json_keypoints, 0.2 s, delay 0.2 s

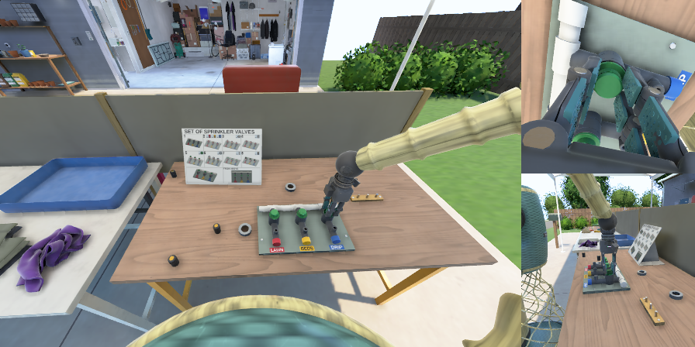R 574 -290 93, 0 1 -100, -100 -6 0, 28. Base. Head 0 41. Camera 134 -1 667, 76 -1 -65, -1 -100 0
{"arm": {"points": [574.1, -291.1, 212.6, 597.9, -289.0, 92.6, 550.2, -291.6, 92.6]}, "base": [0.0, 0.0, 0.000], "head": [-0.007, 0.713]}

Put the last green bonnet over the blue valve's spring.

{"arm": {"points": [574.1, -291.4, 211.4, 603.1, -288.8, 91.5, 545.3, -292.1, 91.4]}}
